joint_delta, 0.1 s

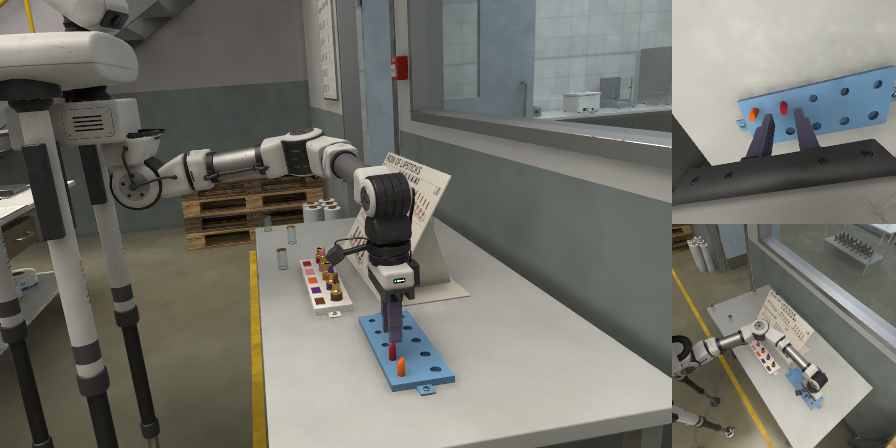R joints 4 97 98 79 82 84 97, 673 -413 65, 0 0 -100, 0 100 0, 28. Torso joints 651. Base. Camera 479 -1170 459, 14 95 -26, 98 -17 -7

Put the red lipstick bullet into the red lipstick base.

R500491507501507491499500 B500500500
